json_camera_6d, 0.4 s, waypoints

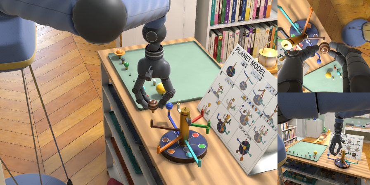R 51 32 1598, 1 85 53, -94 -17 28, 30, tips 0 -26 177, 15 26 178, -15 27 179. Base. Camera 1047, -1 -85 -53
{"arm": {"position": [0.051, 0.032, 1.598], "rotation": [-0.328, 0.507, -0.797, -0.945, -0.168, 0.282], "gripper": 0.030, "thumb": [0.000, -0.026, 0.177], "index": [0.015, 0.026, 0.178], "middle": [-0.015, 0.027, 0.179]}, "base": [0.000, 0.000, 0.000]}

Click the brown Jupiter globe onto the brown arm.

{"arm": {"position": [0.053, 0.033, 1.595], "rotation": [-0.329, 0.501, -0.801, -0.944, -0.167, 0.284], "gripper": 0.015, "thumb": [0.000, -0.016, 0.174], "index": [0.015, 0.019, 0.176], "middle": [-0.015, 0.018, 0.176]}, "base": [0.000, 0.000, 0.000]}
